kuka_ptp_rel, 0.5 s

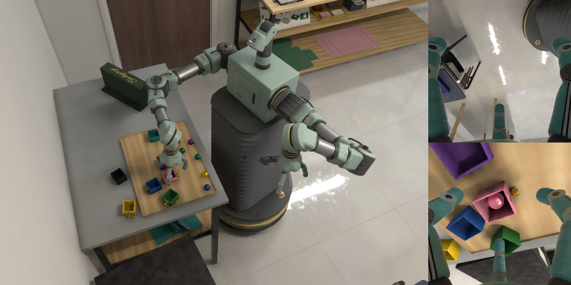R joints 88 9 -92 83 -129 106 114, 533 10 66, 7 -2 -100, -29 96 -4, 106, tips 0 -61 147, 53 31 147, -53 30 147. L joints 149 79 -111 117 -133 160 -118, 300 428 309, 0 0 -100, 0 -100 0, 142, tips 0 82 147, 71 -41 147, -71 -41 147. Torso joints 284. Base. Camera 974 855 1467, -39 -48 -79, -78 62 1

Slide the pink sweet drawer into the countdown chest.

R: PTP_REL {A1 -0.67, A2 0.25, A3 0.63, A4 2.51, A5 0.09, A6 1.35, A7 4.51}
R: GRIP(106.1)
